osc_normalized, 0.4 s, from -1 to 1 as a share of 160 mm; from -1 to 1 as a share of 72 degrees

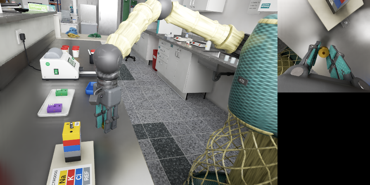R 795 151 52, 1 0 -100, 71 -71 0, 29. Camera 775 656 413, -15 -90 -42, -99 12 10

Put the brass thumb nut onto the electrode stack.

[0.067, 0.060, 0.524, -0.002, 0.000, 0.283, 0.57]
